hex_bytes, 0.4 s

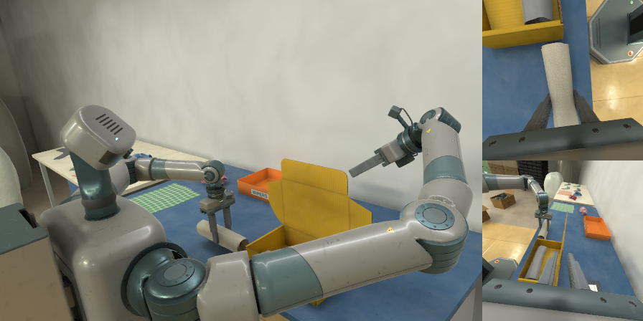R 294 389 997, -55 58 60, 74 0 68, 25. L -145 687 1225, 0 100 0, -74 0 -68, 51. Base. Camera 751, -3 31 95, 99 11 0

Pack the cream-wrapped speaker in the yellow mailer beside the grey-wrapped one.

800800800800800800CD599676F550800800800ACF800800800
